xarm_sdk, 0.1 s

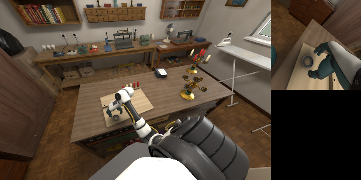R 425 -145 71, 0 0 -100, 40 92 0, 61, tips 15 9 124, 24 85 126, 7 85 125, -10 40 66, -21 39 59. Base. Head -37 46. Camera 56 -52 696, 55 -42 -72, -61 -79 0
arm.set_servo_cartesian([425.0, -145.4, 70.6, 179.9, -0.1, 156.6])
arm.set_gripper_position(542)
arm.move_thumb(15.2, 8.6, 124.4)
arm.move_index(23.9, 84.8, 125.7)
arm.move_middle(6.6, 84.8, 125.4)
arm.move_ring(-9.9, 40.0, 66.0)
arm.move_little(-21.5, 39.2, 59.2)
base.move(0.0, 0.0, 0.0)
head.move(-37.4, 45.8)

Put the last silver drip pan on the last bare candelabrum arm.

arm.set_servo_cartesian([424.4, -135.4, 68.4, 179.8, -0.2, 160.1])
arm.set_gripper_position(543)
arm.move_thumb(15.3, 8.3, 124.4)
arm.move_index(23.9, 85.0, 125.7)
arm.move_middle(6.5, 85.0, 125.4)
arm.move_ring(-9.9, 40.1, 65.9)
arm.move_little(-21.3, 39.2, 59.2)
base.move(0.1, 0.1, 0.0)
head.move(-37.3, 45.8)
